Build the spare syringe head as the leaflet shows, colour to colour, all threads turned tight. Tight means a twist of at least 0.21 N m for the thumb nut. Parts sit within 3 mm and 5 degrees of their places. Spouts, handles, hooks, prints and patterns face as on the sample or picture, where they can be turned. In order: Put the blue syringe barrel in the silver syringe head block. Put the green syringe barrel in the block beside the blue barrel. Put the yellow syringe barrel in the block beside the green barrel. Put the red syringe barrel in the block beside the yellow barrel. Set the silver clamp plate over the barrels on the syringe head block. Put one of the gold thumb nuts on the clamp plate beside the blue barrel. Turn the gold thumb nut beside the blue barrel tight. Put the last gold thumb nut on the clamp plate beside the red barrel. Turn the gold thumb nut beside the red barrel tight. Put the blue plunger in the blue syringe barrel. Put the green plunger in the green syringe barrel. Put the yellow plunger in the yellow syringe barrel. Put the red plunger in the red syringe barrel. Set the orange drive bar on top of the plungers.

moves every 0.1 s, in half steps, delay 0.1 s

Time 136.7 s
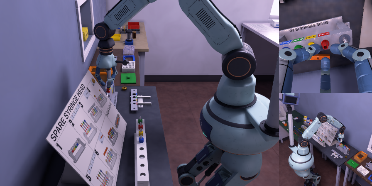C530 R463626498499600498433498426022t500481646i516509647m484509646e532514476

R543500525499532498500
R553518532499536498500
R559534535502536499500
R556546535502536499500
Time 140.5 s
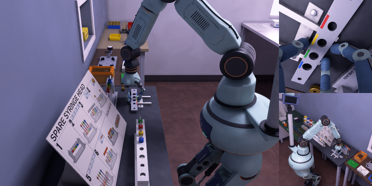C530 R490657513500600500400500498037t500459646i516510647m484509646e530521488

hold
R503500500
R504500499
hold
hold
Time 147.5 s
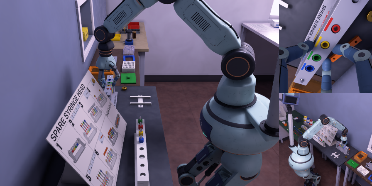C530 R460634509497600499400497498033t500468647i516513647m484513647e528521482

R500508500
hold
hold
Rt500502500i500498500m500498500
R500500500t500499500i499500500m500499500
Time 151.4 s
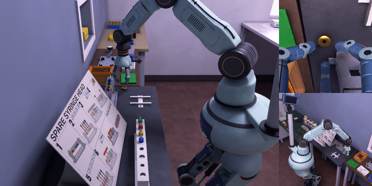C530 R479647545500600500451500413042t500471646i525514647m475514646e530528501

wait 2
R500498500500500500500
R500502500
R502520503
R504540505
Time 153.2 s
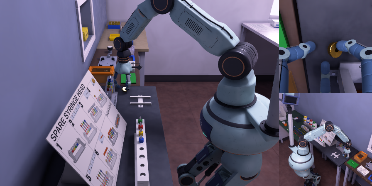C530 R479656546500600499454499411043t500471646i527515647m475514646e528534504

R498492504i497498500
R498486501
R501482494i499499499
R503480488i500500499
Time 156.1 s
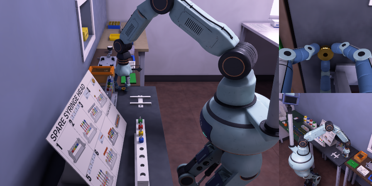C530 R479658543500600500454500411026t500480647i517510647m481511647e527534503

Rt500514493i481490489
hold
hold
R500492500
R500484500
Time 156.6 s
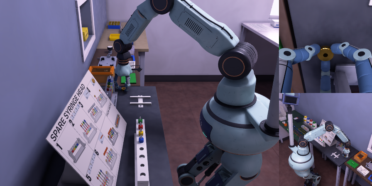C530 R479658543500600500454500411024t500481646i517509646m482511646e527534503

R502472499
R502464499
R500464500
R498470501
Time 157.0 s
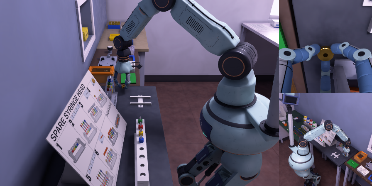C530 R480652543500600500454500411024t500481646i517509646m482511646e529530502

R498470501
R498466501500498500500
R497462500500492500500
R494456502500482500500
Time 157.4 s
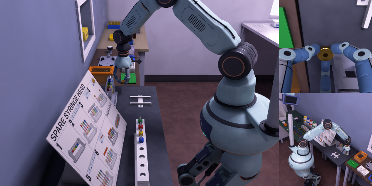C530 R479645543500600500454500411024t500481646i517509646m482511646e531526500

R491454502500474500500
R487454503500466500500
R480460503500464500500i481491490m517489491
R475466504500464500500
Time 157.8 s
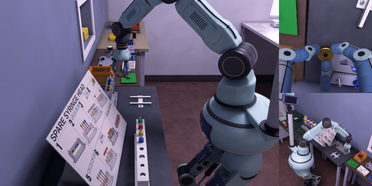C530 R477635543500600500472500404024t500481646i517509646m482511646e533523498

R471474505500462500500
R468482505500462500500
R469484497500464500500
R470484488500464500500
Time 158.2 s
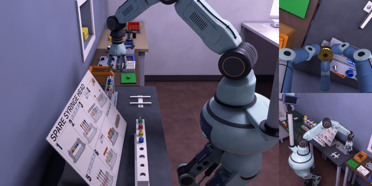C530 R471629544500600500500500400024t500481646i516510646m482510646e532524498

R474482480500464500500
R477482475498464501500
R482482471498464501500
R486484470500464500500
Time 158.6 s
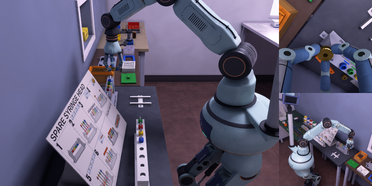C530 R465626540500600500527500404024t500481646i516510646m481510646e530525496

R489486473500464500500
R493490478500464500500
R496494483500464500500
R497494487498466501500
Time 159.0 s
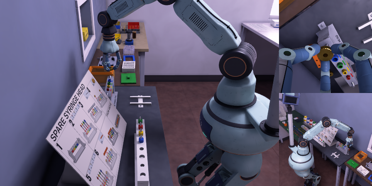C530 R463623535500600500553500415024t500481646i516510646m481510646e530523493

R497494490498472501500
R498496494500478500500
R499500496500488500500t500513494i482489490m518489490
R499500498500496500500
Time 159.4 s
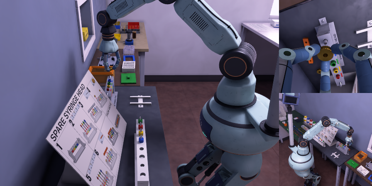C530 R462622532500600500570500429024t500481646i516510646m481510646e530522491

R500500500
hold
R500502500
R501512502
R501524502
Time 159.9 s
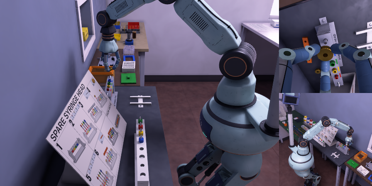C530 R462622532500600500572500430024t500481646i516509646m482510646e530522491

R501528502
R500526500
R500520500
R500514500
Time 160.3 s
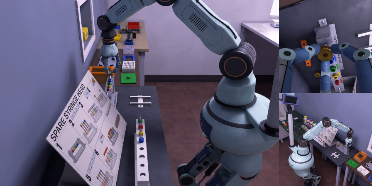C530 R462627532500600500572500430024t500481646i516509646m482510646e528524492

R500510500
R500508500
hold
R500502500
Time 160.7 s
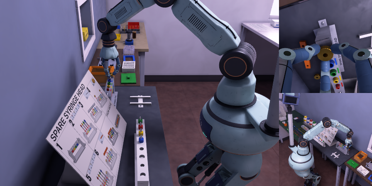C530 R462630532500600500572500430024t500481646i516509646m482510646e528525493

hold
hold
R499504498
R499508498500508500500
R499506498500546500500
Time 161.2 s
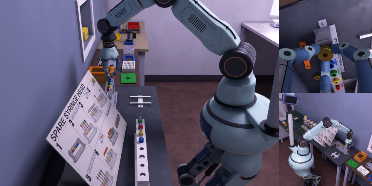C530 R462631532500600500572500430024t500481646i517509646m482510646e527526493

R499504498500588500500
R499504498500606500500
R500504500500610500500
R498504501499610498500i481492490
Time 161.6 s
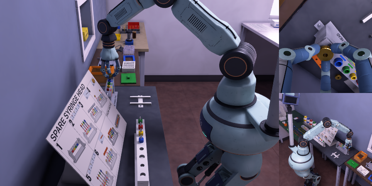C530 R462631532500600500525500403024t500481646i517509646m483510646e527526493

R497504500499612498500
R497504500502612499500
R498502501502610499500
R498502501500612500500
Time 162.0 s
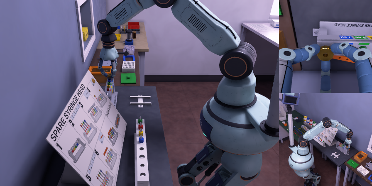C530 R462631532500600500445500416024t500481646i517509646m483511646e527526493

R498504501500612500500
R498502501500610500500
R498502501500612500500i480492490m516488491
R498504501500610500500
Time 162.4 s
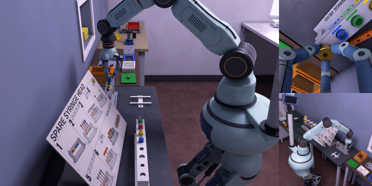C530 R462631532500600500401500485024t500481646i517509646m483510646e527526493

R498502501500610500500
R500502503500610500500
R500502503500608500500
R501502502500612500500
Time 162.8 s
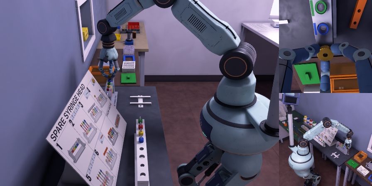C530 R462631532500600500423500563024t500481646i517509646m482510646e527526493

R501502502500610500500
R501502502499610498500
R501502502499610498500
R501502502502610499500
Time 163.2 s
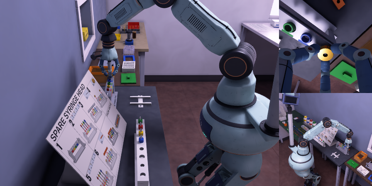C530 R462631532500600500496500600024t500481646i517509646m482510646e527526493

R500502500502610499500
R500502500500610500500
R500502500500610500500
R502502499500610500500
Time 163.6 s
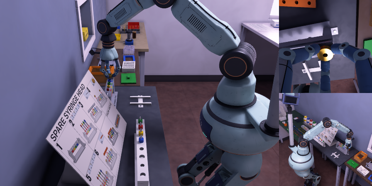C530 R462631532500600500572500570024t500481646i517509646m482510646e527526493

R502502499500610500500
R500502500499610498500
R500502500499602498500
R500502500500562500500
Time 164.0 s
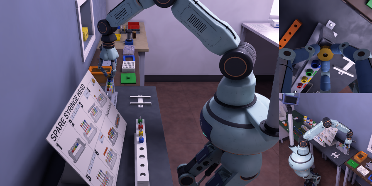C530 R462631532500600500600500494024t500481646i517509646m482510646e527526493

R499502498500524500500
hold
hold
R499502498500498500500t500510496i486493493m513491493
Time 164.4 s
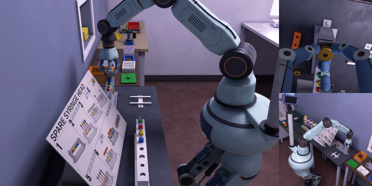C530 R462631532500600500594500466024t500481646i517509646m482510646e527526493

R499502498500496500500t500504499i495498498m504497498
R499502498500494500500t500499500i501501500m499500500
R499500498500490500500t500497500i502502500m497502500
R500496500500478500500t500495500i504502500m496502500
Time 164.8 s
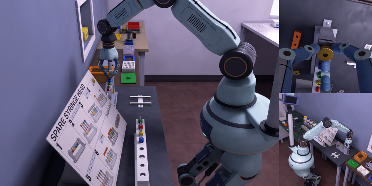C530 R462631532500600500595500468027t500479646i518510647m481511646e527526493

R500492500500460500500t500493500i506504500m495504500
R500492500500432500500t500495500m497502500
R500496500500406500500i503502500
R500500500500396500500
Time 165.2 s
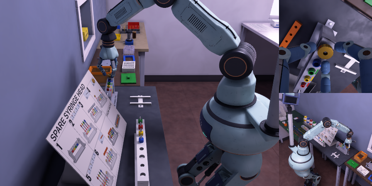C530 R462630532500600500600500508039t500472646i524514647m476514646e528526493

R500500500498394501500
R500500500498392501500
R500500500501394502500
R500500500501392502500
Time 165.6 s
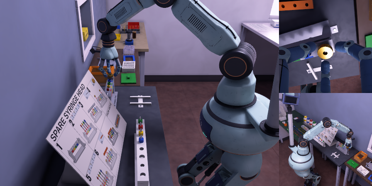C530 R462630532500600500564500577040t500472646i524514647m476513646e528526493

R500500500500390500500
R500500500500390500500
R500500500500392500500
R500500500498392501500
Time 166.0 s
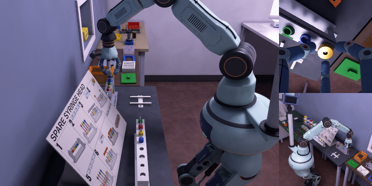C530 R462630532500600500487500599040t500472646i524514647m476513646e528525492

R500500500498392501500
R500500500500394500500
R500500500500394500500
R500500500500392500500
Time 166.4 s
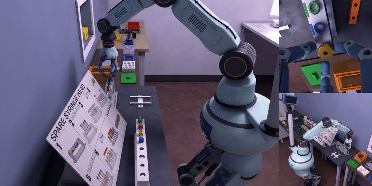C530 R462630532500600500419500558040t500472646i524514647m476513646e528525493

R500500500500394500500
R500500500500392500500
R500500500500392500500
R500500500500392500500
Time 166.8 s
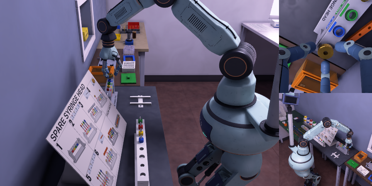C530 R462630532500600500402500481040t500472646i524514647m476513646e528526493

R500500500500394500500
R500500500498394501500
R500500500498394501500
R500500500501394502500
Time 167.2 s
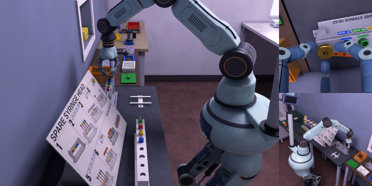C530 R462630532500600499445500416040t500472646i524514647m476513646e528526493

R500500500501392502500
R500500500500392500500
R500500500500394500500
R500500500500394500500
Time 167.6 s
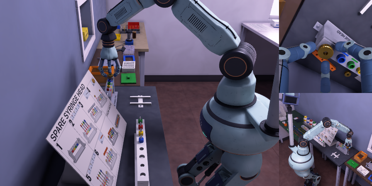C530 R462630532500600500524500403040t500472646i524514647m476513646e528526493

R500500500500398500500
R500500500500438500500
R500500500500478500500
hold
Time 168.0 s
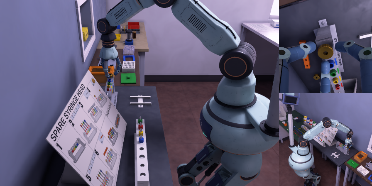C530 R462630532500600500573500432040t500472646i524514647m476513646e527526493

hold
R500506500t500504500i496497500m503498500
R500510500500502500500
Rt500504500i496497500m503498500
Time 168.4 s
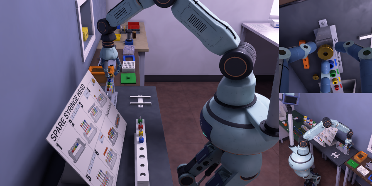C530 R462631532500600500574500432036t500474646i522513647m477513646e527526493

R500502500500504500500t500504500i496498500m503498500
R500500500500512500500t500504500i496498500m503498500
R500500500500526500500t500504500m503498500
R500500500500558500500t500499500i499499499m500501500
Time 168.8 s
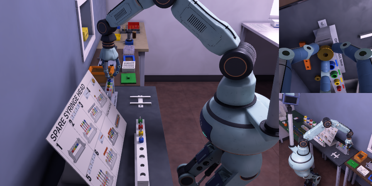C530 R462631532500600500569500427028t500479646i519511647m480511646e527526493

R500502500500592500500t500505498i492496496m507496497
R500500500500604500500t500511495i485492492m514492493
R500500500500608500500t500515493i480491490m518489490
R500500500500610500500
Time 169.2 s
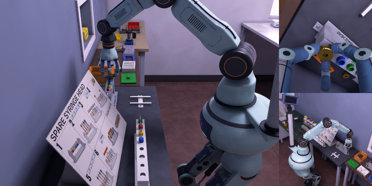C530 R462632532500600500508500400025t500480646i518509646m482511646e527526493

R500498500500610500500t500513494m516489491
R498498501500610500500
R498498501502610499500
R498498501500610497500
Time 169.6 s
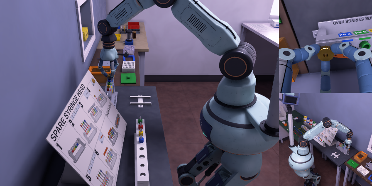C530 R462632532500600500432500427024t500480646i517509646m483510646e527526493

R498498501500608500500
R498498501500610500500
R498498501500612500500
R498498501500610500500
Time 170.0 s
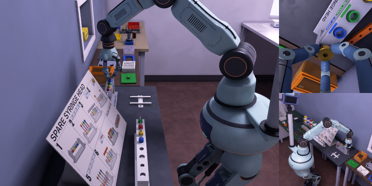C530 R462632532500600500400500501024t500480646i517509646m483510646e527526493

R500498500500608500500
R501498502500610500500
R501498502500610500500
R500498500500610500500
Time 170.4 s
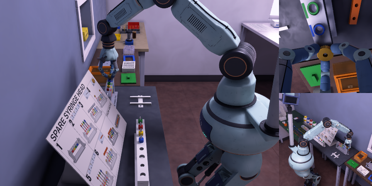C530 R462632532500600500433500574024t500480646i517509646m482510646e527526493

R500498500500610500500
R501498502499610498500
R501498502499608498500
R500498500502608499500
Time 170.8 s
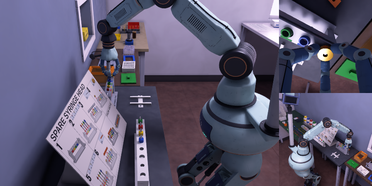C530 R462632532500600499509501600024t500480646i517509646m482510646e527526493

R500498500502612499500
R500498500500610500500
R500498500500610500500
R500498500500608500500
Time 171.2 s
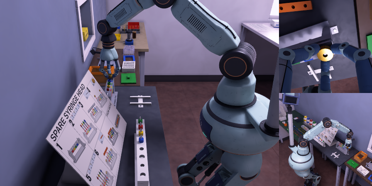C530 R462632532500600500580500561024t500480646i517509646m482510646e527526493

R500498500500610500500
R500498500500610500500
R500498500499604498500
R500498500499562498500i483492491m516489490
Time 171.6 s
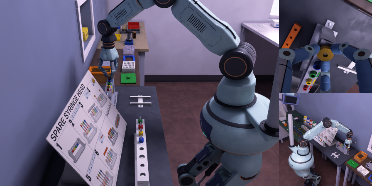C530 R462632532500600500598500482024t500480646i517509646m482510646e527526493

R499498498502522499500
Rt500509496i488495495m511492494
Ri487494494m512492494
Rt500508497i489495495m510493495
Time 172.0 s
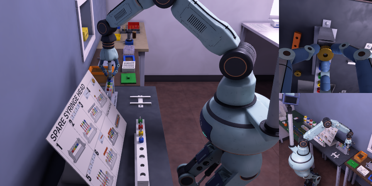C530 R462632532500600500593500464024t500480646i517510646m482510646e527526493

R500498500500498500500t500503499i496498498m504497498
R500498500500496500500t500499500i501500500m499500500
R500498500498494501500t500497500i503501500m498501500
R500498500498492501500t500495500i504502500m496502500
R500496500500480500500t500494500i506503500m495503500
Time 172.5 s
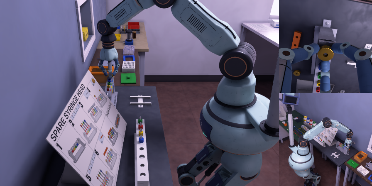C530 R462632532500600500594500467028t500478646i519511647m480510646e527526493

R500494500500464500500m497503500
R500496500500434500500i503502500
R500498500500406500500
R502500499500396500500
